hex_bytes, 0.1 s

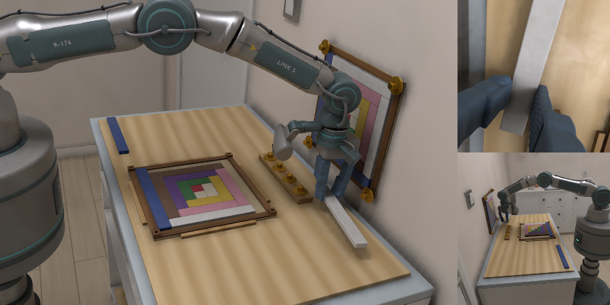R 257 589 886, 2 100 -3, -98 1 -20, 26. Base. Camera 1446, 3 49 87, 100 -6 0

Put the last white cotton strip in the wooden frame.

7EF8747F97ED815A3FC41800800800
